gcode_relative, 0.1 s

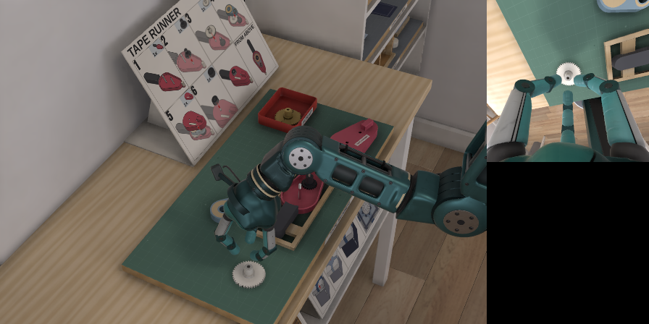R 442 239 101, 11 6 -99, -52 -85 -11, 24, tips 0 -21 153, 17 10 152, -17 10 153. Camera -172 821 1098, 53 -50 -68, -71 -70 -3

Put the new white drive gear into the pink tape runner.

G91 G1 X-1.0 Y1.0 Z-8.0 A-1.1 B1.5 C1.0 S23.8
